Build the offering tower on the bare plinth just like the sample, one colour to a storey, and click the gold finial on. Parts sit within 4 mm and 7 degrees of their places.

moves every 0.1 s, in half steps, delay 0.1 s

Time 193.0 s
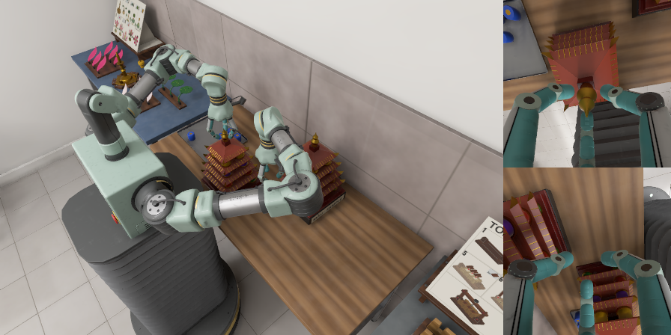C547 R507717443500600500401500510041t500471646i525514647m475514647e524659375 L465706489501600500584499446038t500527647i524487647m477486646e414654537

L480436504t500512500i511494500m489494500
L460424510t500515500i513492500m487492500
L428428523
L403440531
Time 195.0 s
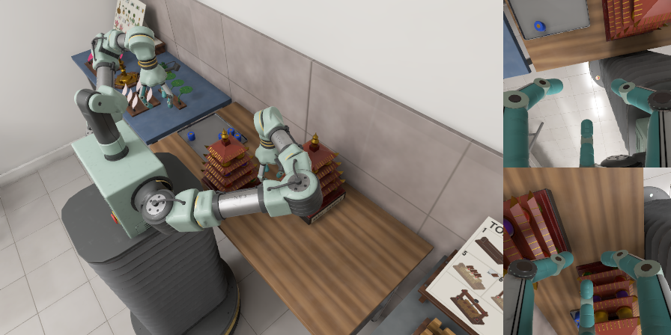C547 R507717443500600499401500510041t500471646i525514647m475514647e524659375 L408679507501600500584499446070t500543647i537478647m463478646e355644547

hold
hold
L500498496
hold
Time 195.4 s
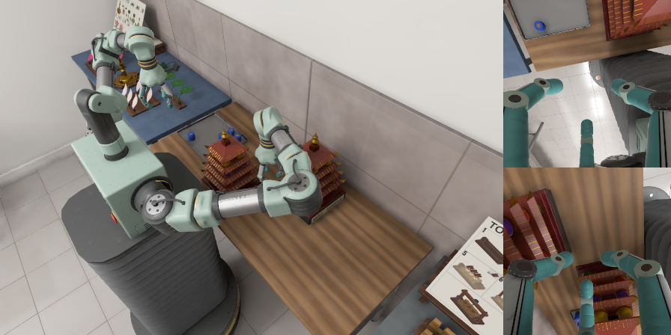C547 R507717443500600499401500510041t500471646i525514647m475514647e524659375 L408679507501600500584499446070t500543647i537478647m463478646e355644547

hold
hold
hold
hold
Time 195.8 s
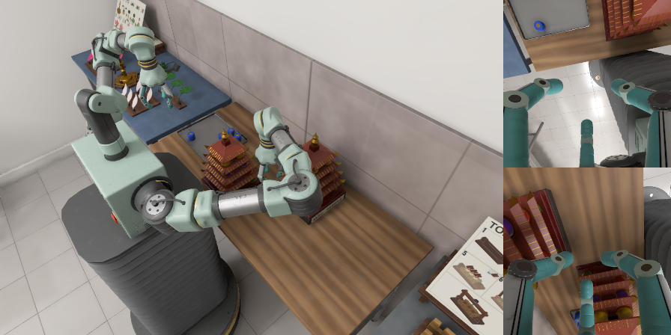C547 R507717443500600499401500510041t500471646i525514647m475514647e524659375 L408679507501600500584499446070t500543647i537478647m463478646e356644547

hold
hold
hold
hold
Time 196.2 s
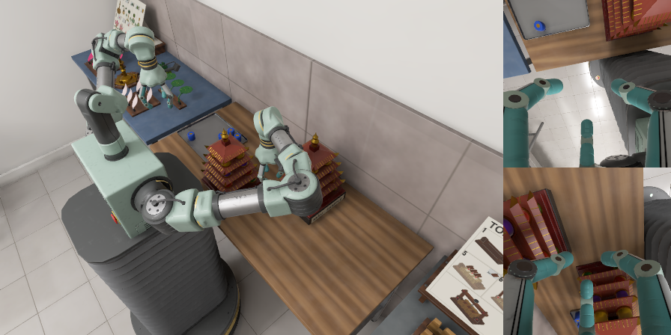C547 R507717443500600499401500510041t500471646i525514647m475514647e524659375 L408679507501600500584499446070t500543647i537478647m463478646e356644547

done
